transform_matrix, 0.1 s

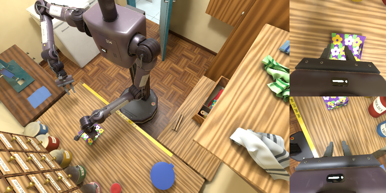R 418 -257 981, 37 41 -83, 89 -42 18, 29. L 588 56 904, 32 -7 -95, -10 -99 4, 44. Base. Camera 481 486 1879, -33 -25 -91, -54 84 -4
right matrix: 0.278 0.888 0.366 0.418 0.808 -0.422 0.411 -0.257 0.520 0.182 -0.835 0.981; gripper: 0.029
left matrix: 0.942 -0.102 0.319 0.588 -0.084 -0.994 -0.067 0.056 0.324 0.037 -0.945 0.904; gripper: 0.044
base: 0.000 0.000 0.000

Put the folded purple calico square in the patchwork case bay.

right matrix: 0.278 0.888 0.366 0.418 0.808 -0.422 0.411 -0.258 0.520 0.182 -0.835 0.981
left matrix: 0.949 -0.109 0.294 0.592 -0.092 -0.993 -0.071 0.064 0.300 0.040 -0.953 0.885
